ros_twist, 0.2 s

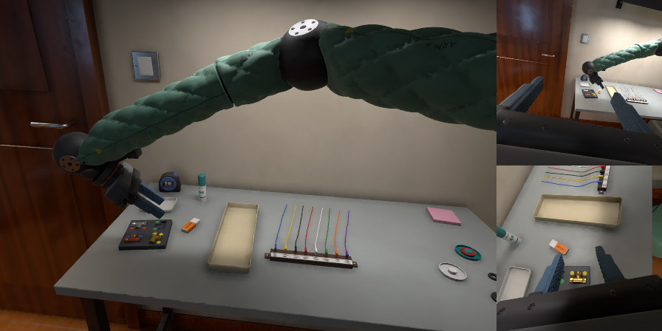R 859 -15 123, -27 -65 -71, -92 39 0, 52. L 647 532 394, 67 -74 -7, -74 -67 -6, 110. Camera 268 198 495, 71 -59 -40, -63 -78 3

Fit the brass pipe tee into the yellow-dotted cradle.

finished: true
